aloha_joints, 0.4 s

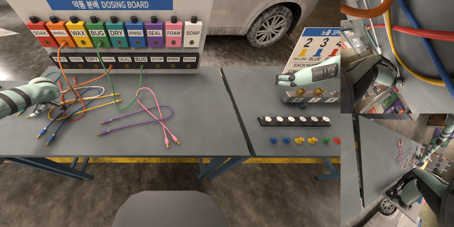R joints 22 71 20 116 127 -94 -65, 475 -348 1075, 80 -1 -60, -19 95 -27, 0, tips 15 31 90, 16 48 92, 5 37 63. L joints 63 74 -74 69 70 -92 58, 500 623 849, -53 61 -59, -84 -48 27, 7, tips 13 -31 105, 15 -50 93, 4 -50 106. Torso joints 215. Base. Head 0 45. Camera 155 -1 1327, 58 0 -81, 0 -100 0
[1.102, 1.293, -1.300, 1.208, 1.216, -1.599, 1.012, 0.08, 0.013, -0.031, 0.105, 0.015, -0.050, 0.093, 0.004, -0.050, 0.106, 0.392, 1.241, 0.350, 2.021, 2.220, -1.634, -1.131, 0.00, 0.015, 0.031, 0.090, 0.016, 0.048, 0.092, 0.005, 0.037, 0.063, 0.215, 0.000, 0.000, 0.000, 0.000, 0.785]

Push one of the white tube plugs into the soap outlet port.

[1.108, 1.304, -1.296, 1.224, 1.221, -1.606, 1.005, 0.00, 0.015, -0.046, 0.100, 0.016, -0.048, 0.092, 0.004, -0.041, 0.102, 0.394, 1.242, 0.348, 2.021, 2.219, -1.634, -1.130, 0.00, 0.015, 0.031, 0.090, 0.015, 0.048, 0.092, 0.005, 0.037, 0.063, 0.215, 0.000, 0.000, 0.000, 0.000, 0.785]
